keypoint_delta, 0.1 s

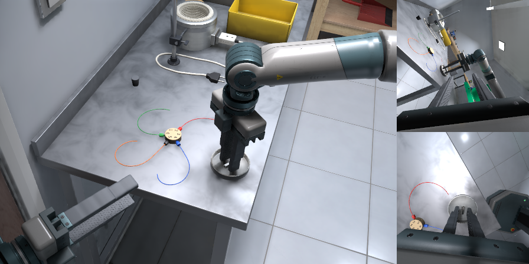R 110 694 597, 0 100 0, 51 -1 -86, 25. L -88 563 404, 74 0 67, 17 -97 -19, 58. Camera 717, 4 71 70, 100 -6 0

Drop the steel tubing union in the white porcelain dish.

R500471500496499507504499493 L500500500
